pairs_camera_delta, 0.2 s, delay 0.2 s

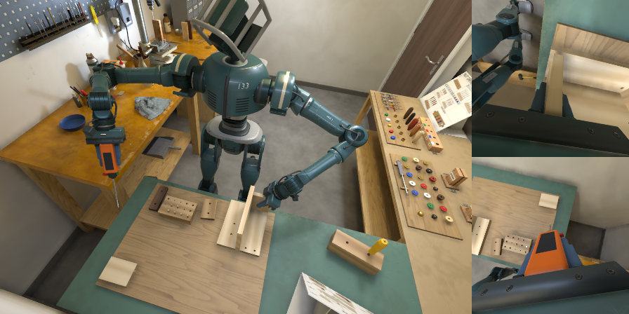R -439 18 810, -3 94 35, -97 5 -22, 42. L 108 204 1028, -53 47 71, -26 70 -66, 18. Base. Camera 978, 5 -67 -74

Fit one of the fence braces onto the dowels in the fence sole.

R: position x=+0 y=+0 z=-1 grip=-10 | L: position x=+2 y=+4 z=+4 rotation rx=+0.5 ry=+0.7 rz=-0.5 grip=-17 | base forward=+0 left=+0 turn_left=+0.0
